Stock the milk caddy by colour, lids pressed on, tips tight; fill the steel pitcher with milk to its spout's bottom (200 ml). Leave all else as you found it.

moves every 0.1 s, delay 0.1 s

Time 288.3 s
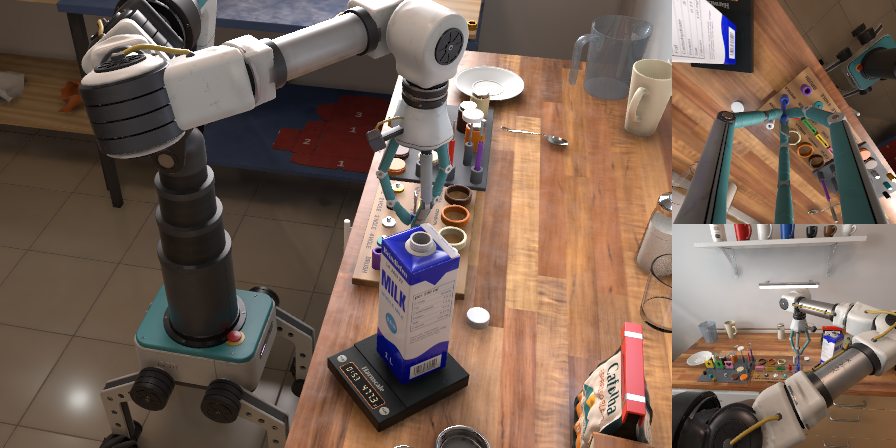C540 R531683474500600500488500599004t500491698i507504699m493504698e446613442

hold
R500498502
hold
hold
R499498501
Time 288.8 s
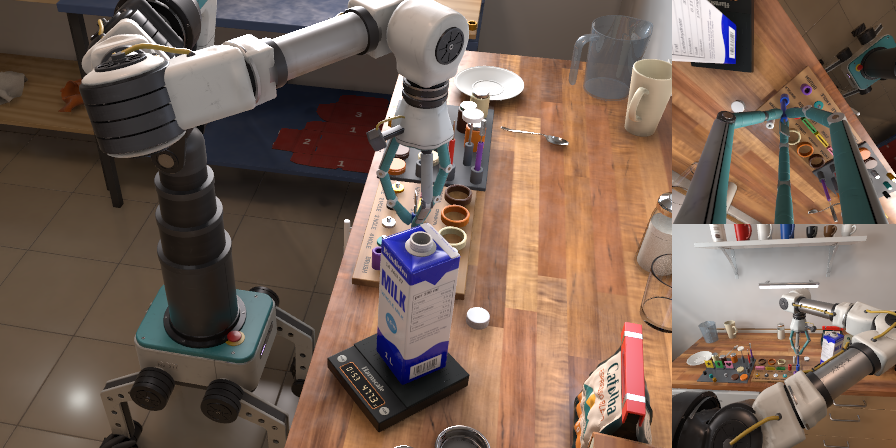C540 R532683475500600500488500599004t500491698i507504699m493504698e446613442

hold
hold
R499499502501500501500
R499501502501500502500
R499504502501500502500
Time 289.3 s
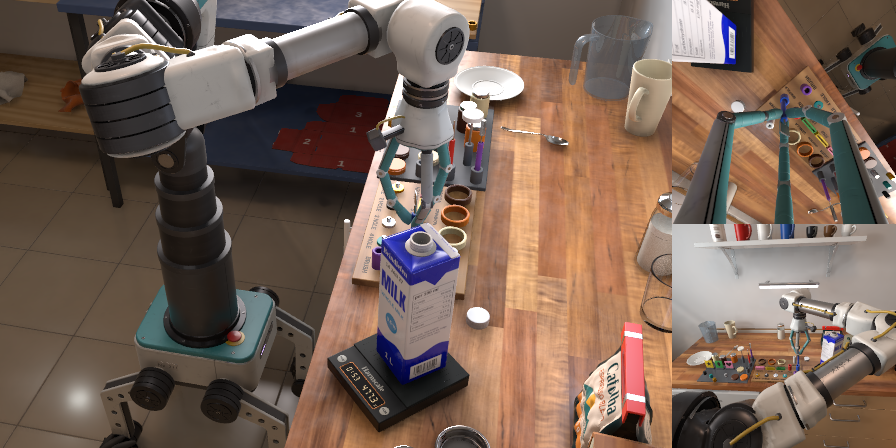C540 R531683475499600500488500599004t500491698i507504699m493504698e446613442

R499505502
R499506501
R499506501
R499507501
R499507502
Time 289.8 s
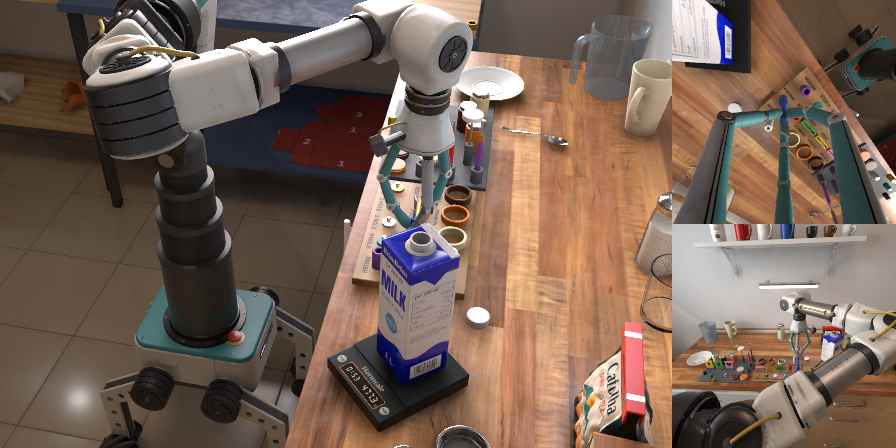C540 R531686475498600501488499599004t500491698i507504699m493504698e447614441

R499507502
R499506502500500500500
R499506501
R499506501
R499507501
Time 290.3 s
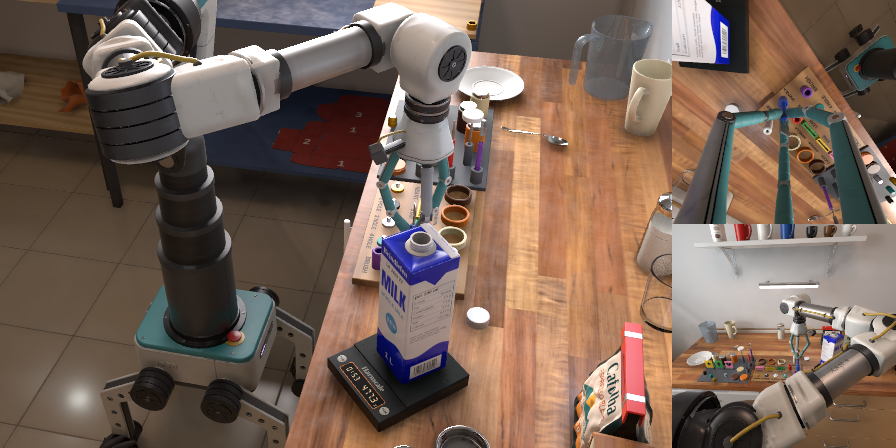C540 R531689475498600501489499599004t500491698i507504699m493504698e447615441

R499507501
R499506502
R500506502
R500506502
R500506501e500500500
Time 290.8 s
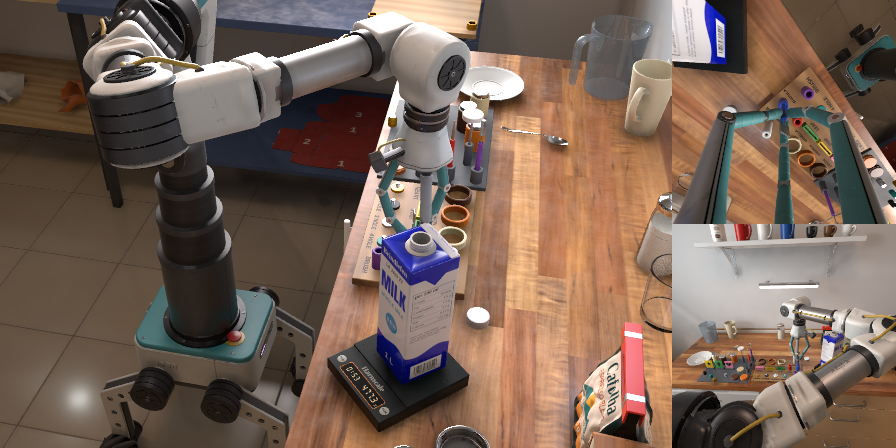C540 R531692475498600501489499599004t500491698i507504699m493504698e447616441

R499507501
R499505501
hold
R499498501
hold
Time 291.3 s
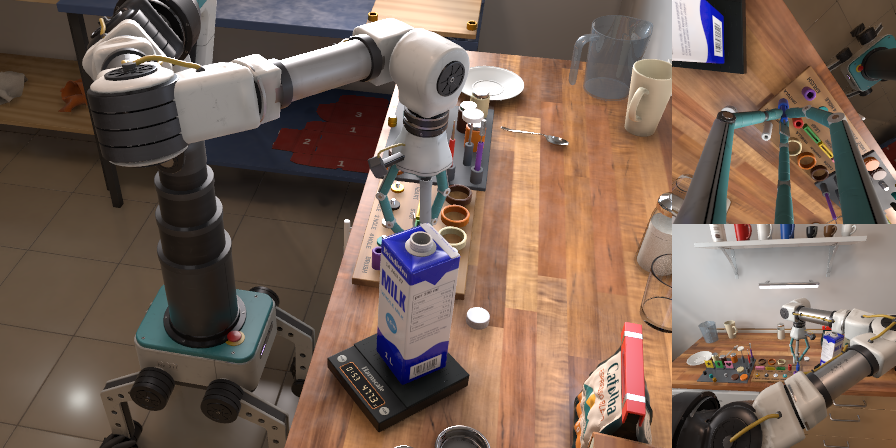C540 R531694475498600501488499599004t500491698i507504698m493504698e447616441

hold
R499499501
hold
hold
R499498501t500509497i488491494m512493495
